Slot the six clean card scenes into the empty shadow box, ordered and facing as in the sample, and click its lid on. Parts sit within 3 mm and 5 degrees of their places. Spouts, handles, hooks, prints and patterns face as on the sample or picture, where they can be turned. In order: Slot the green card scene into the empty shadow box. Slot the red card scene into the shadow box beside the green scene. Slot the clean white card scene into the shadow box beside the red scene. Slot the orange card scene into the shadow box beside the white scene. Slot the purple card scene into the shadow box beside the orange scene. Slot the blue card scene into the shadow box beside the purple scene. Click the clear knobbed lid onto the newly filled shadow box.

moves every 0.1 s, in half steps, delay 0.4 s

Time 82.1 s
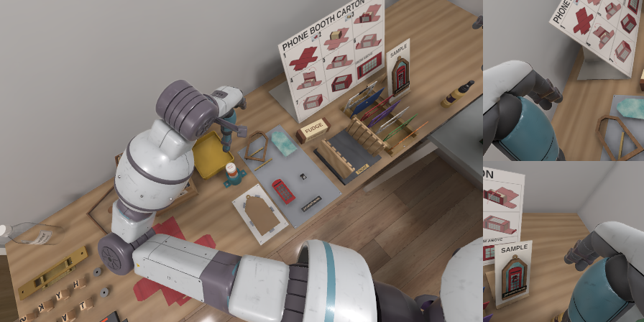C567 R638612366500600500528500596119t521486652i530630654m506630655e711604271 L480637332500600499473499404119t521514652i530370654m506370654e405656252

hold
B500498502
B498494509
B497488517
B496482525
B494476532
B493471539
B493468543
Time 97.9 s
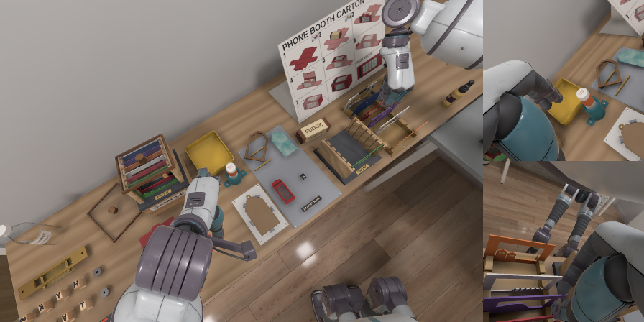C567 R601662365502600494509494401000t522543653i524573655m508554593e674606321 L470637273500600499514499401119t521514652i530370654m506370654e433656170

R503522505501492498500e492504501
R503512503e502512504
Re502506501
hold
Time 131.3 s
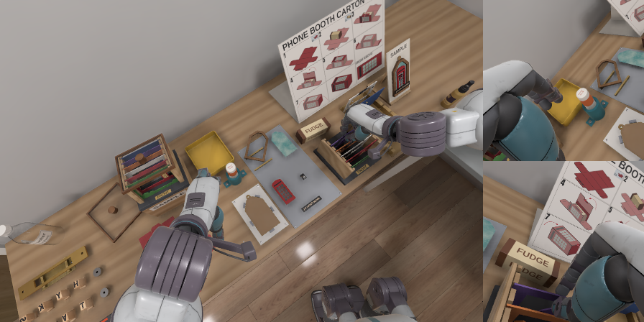C567 R569671340494599510466488593000t521545653i525568655m509556578e697598312 L470637273500600499514499401119t521514652i530370654m506370654e433655170

R538458548m500500503e541478477
R553472570m500500503e553496475
R563492586500498500500e558514476
R566500591m500500503e555516476
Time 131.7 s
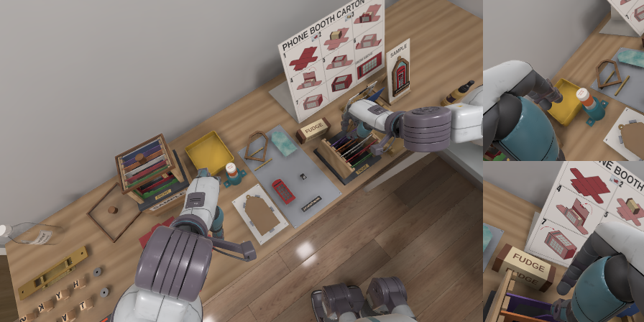C567 R570665341494599510466488593000t522543653i524573655m509555586e698596312 L469637273500600499514499401119t521514652i530370654m506370654e433655170

R566500591m500500504e548516478
R566502589e540518481
R562508585e531516485
R546528563503498500500
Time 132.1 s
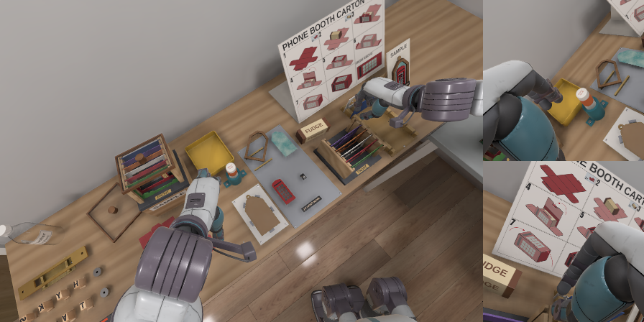C567 R583661357494599510465489593000t522543653i524573655m509554589e708595306 L470637273500600499513499401119t521514652i530370654m506370654e433655170

R528548538
R513548516
R502538504
R498528499
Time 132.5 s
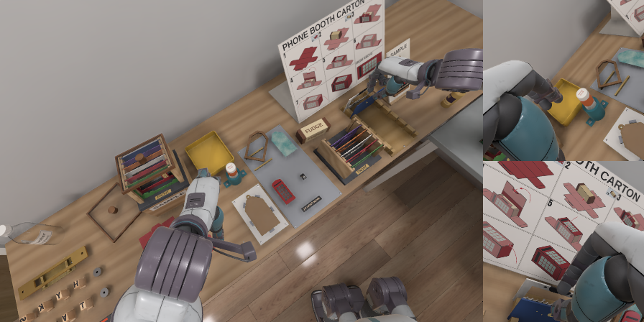C567 R597662376494599510465489593000t521543653i524573655m509554593e716598302 L470637273500600499513499401119t521514652i530370654m506370654e433655170

R498524499e497506503
R500514500
hold
hold
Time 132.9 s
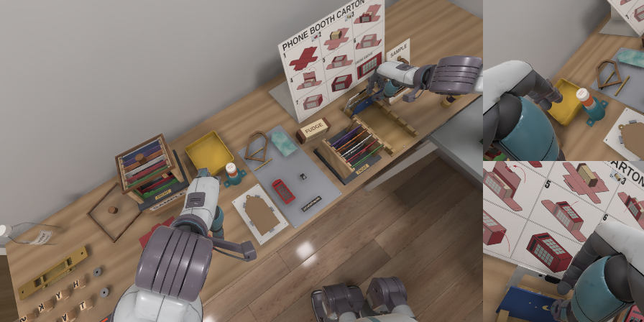C567 R599672379494599510464488592000t521543653i524573655m509554593e718604302 L470637273500600499514499401119t521514652i530370654m506370654e433655170

hold
Rt500502500i500498500
Rt500504500i500496500
hold
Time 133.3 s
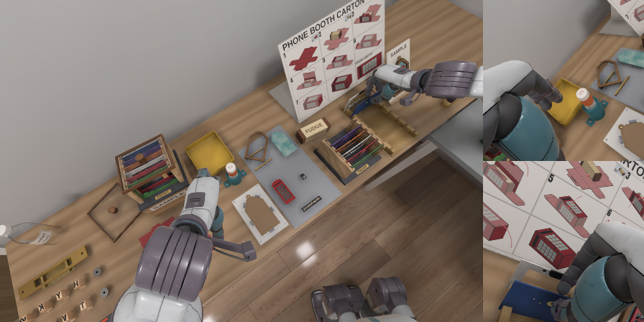C567 R599674379494599511464488593000t521543653i524573655m509554593e718605303 L470637273500600499513499401119t521514652i530370654m506370654e433655170

Rt500504500i501496500
Rt500503500i501496500
Rt500503500i501496500
R500492500t500499500i500499500
R500476500t500504498i500496498m500500499
R500452500t501509497i501492497m500499496
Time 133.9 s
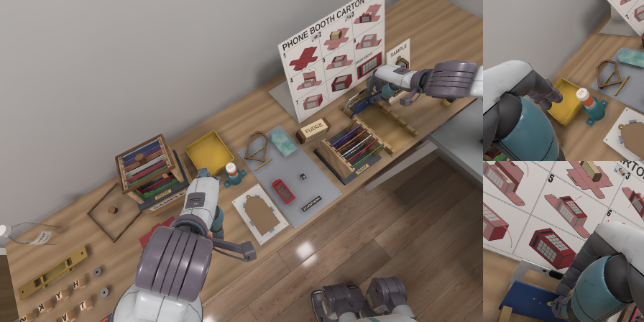C567 R599674379494599511464488593000t522547653i525569655m509554593e718605303 L470637273500600499513499401119t521514652i530370654m506370654e433655170

R500426500t501511496i502490496e498466493
R498408499m500500496e499450489
R495398496m500500496e496450489
R481410479m500500496e488458495
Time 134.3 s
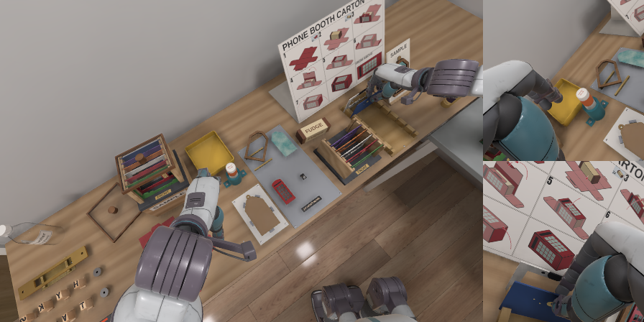C567 R599672379494599511464488592000t522547653i525567655m509554593e718604302 L470637273500600499513499401119t521514652i530370654m506370654e433655170

R455442451m500500496e476462503
R438472431
R430490422498502499500m500500496
R426500420e450478521
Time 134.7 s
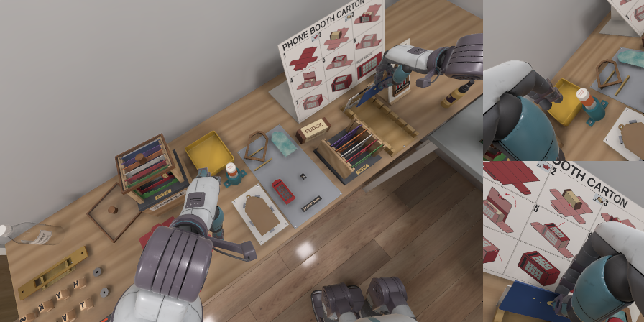C567 R599653378494599511464488592000t522549652i526566654m509554587e718595300 L470636273500600499514499401119t521514652i530370654m506370654e433655170

R428502422e448478521
R432502423m500501498e449480519
R437500430499500502500e446478517
R452506445e454484513
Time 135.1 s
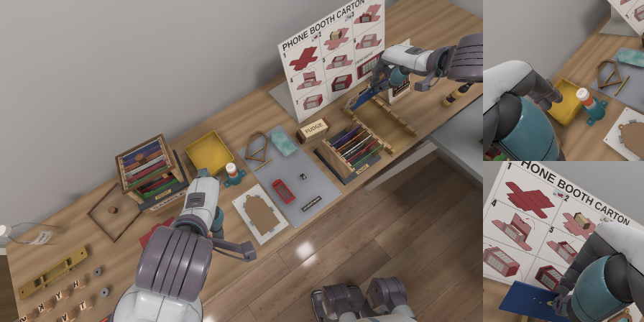C567 R587645365494599511465488593000t522549652i526566654m509554583e712589302 L470637273500600499514499401119t521514652i530370654m506370654e433655170

R471516467
R487524484
R495522496
R500516500
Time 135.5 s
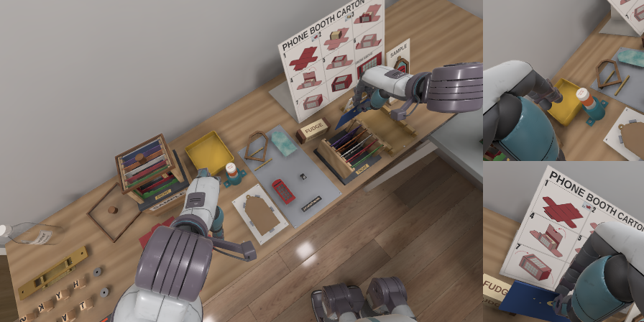C567 R571645349494599511465488593000t522549652i526566654m509555580e700584307 L470637273500600499514499401119t521514652i530370654m506370654e433655170

hold
hold
hold
hold
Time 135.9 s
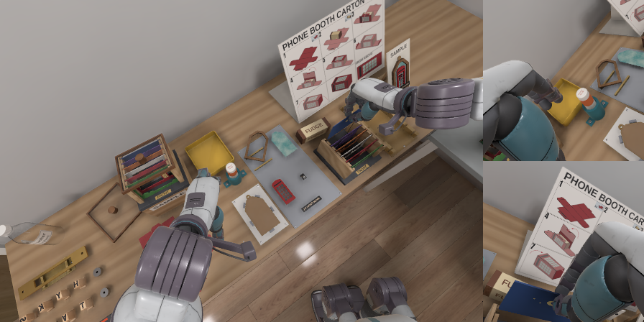C567 R567649344493599510465488593000t522549652i526566654m509555579e696585309 L470637273500600499513499401119t521514652i530370654m506370654e433655170

R499504502
R499510504
R500516503
R500522500
R501532498e496512505
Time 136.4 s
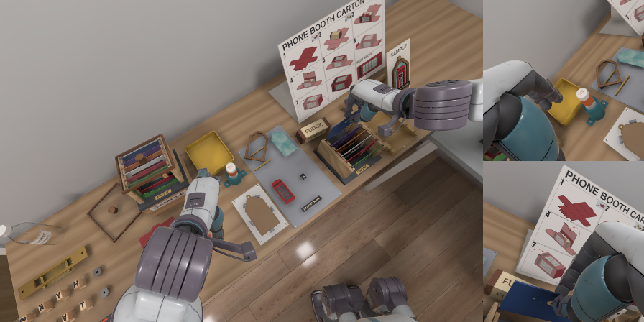C567 R567650344493599510465488593000t522549652i526566654m509555579e696585309 L470637273500600499513499401119t521514652i530370654m506370654e433655170

R501544498502502501500e496520507
R501558498503502503500e499530510
R501564498503500503500e501538511
R501556498e499534510
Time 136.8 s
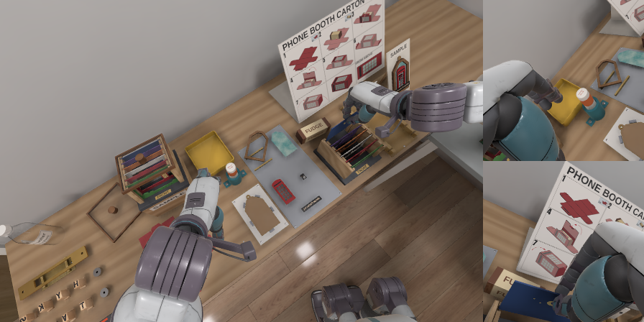C567 R567653345493599510465488593000t522549652i526566654m509555579e696587310 L470637273500600499513499401119t521514652i530370654m506370654e433655170

R500540500t502509498m500501499e499524507
R500520500e497510503
hold
hold
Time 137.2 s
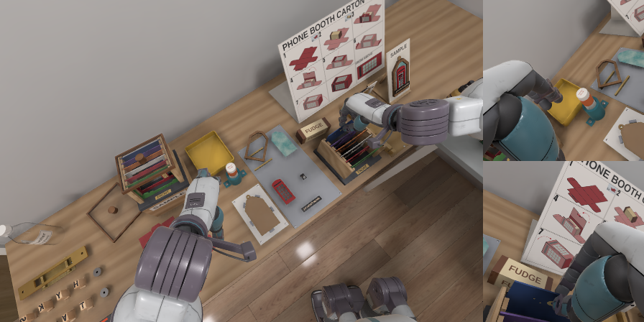C567 R567665344492599512466486593000t522549652i526566654m509555579e695593312 L470637273500600499514499401119t521514652i530370654m506370654e433655170

hold
hold
Le500494494
Le499486486
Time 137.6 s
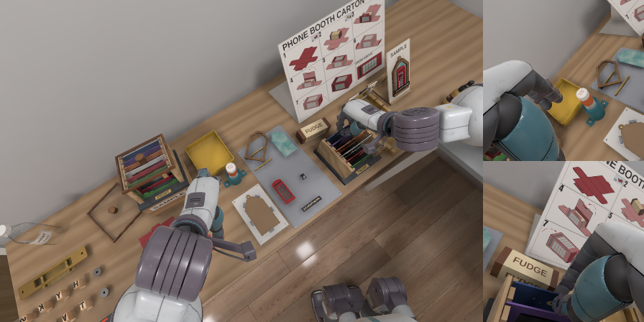C567 R567670344492599512466486593000t522549653i526566654m509556579e695596313 L470637273500600499514499401119t521514652i530370654m506370654e433655170

Le499480480
Le500478479
Le500480482
Le500482482
Le500482482
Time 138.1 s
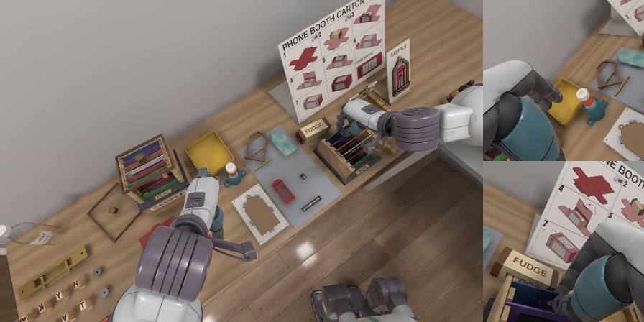C567 R567670344492599512466486593000t522549653i526566654m509556579e695596313 L470637273500600499513499401119t521514652i530370654m506370654e433654169

R500500500 Le500478484
Le500480484
Le500482484
Le500484484
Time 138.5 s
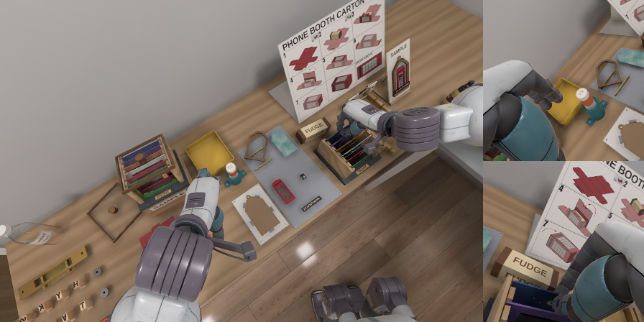C567 R567670344492599512466486593000t522549653i526566654m509556579e695596313 L470637273500600499513499401119t521514652i530370654m506370654e433649164

Le502480486
hold
Le502482486
Le502480483
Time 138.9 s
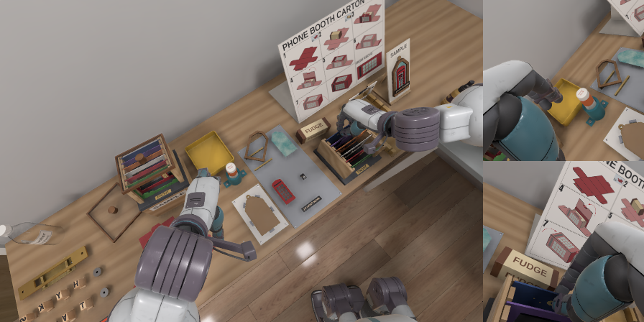C567 R567670344492599512466486593000t522549653i526566654m509556579e695596313 L470637273500600499513499401119t521514652i530370654m506370654e433645161

Le502478486
L500498500
Le502482489
hold
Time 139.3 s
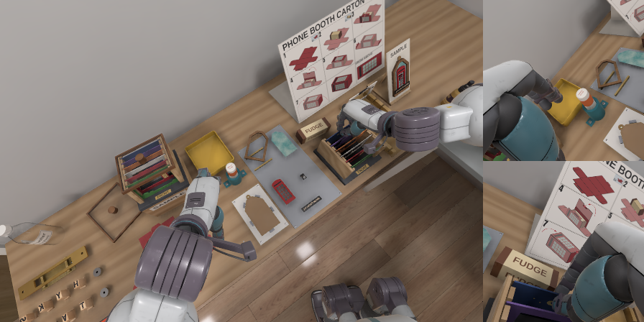C567 R567670344492599512466486593000t522549653i526566654m509556579e695596313 L470637273500600499513499401119t521514652i530370654m506370654e433641158

Le501490493
hold
hold
hold
